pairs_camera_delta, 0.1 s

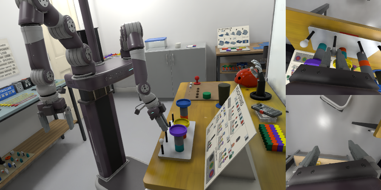R -351 136 822, 13 92 36, 99 -12 -4, 94. L 111 159 969, 48 86 17, 31 -35 89, 20. Base. Camera 1364, -13 -92 -37

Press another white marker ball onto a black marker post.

L: position x=+0 y=+4 z=+2 grip=-20 | base forward=+0 left=+0 turn_left=+0.0
